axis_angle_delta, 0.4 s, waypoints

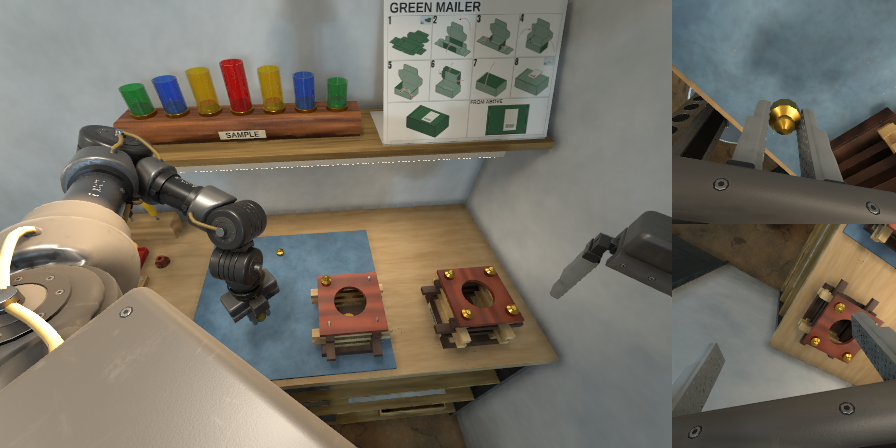R 404 -156 468, 0 0 -100, 19 98 0, 110. L 281 357 138, 0 0 -100, 96 -28 0, 24. Base. Head 32 46. Camera 119 43 763, 59 37 -72, 53 -85 0

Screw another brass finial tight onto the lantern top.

right position: 0.0 0.0 0.0; rotation: 0.96 0.28 0.08 0.1
left position: 5.2 -9.8 4.5; rotation: 0.05 -0.01 1.00 5.1; gripper: 1.5
base: 0.0 0.0 0.0
